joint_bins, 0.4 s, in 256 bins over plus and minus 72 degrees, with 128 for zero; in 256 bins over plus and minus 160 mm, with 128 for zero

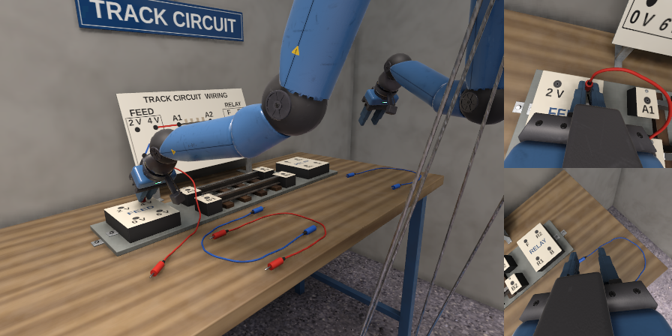R joints 32 -11 124 0 -73 0, 434 -436 210, 54 -34 -77, -53 -85 0, 38. L joints 11 15 65 16 -33 -21, 672 300 74, 74 0 -67, 0 -100 0, 12. Torso joints 793. Base. Camera -102 607 342, 72 -65 -26, -68 -74 -4

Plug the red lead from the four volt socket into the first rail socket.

127 128 127 128 128 128 104 128 129 127 128 128 128 104 128 128 128 128
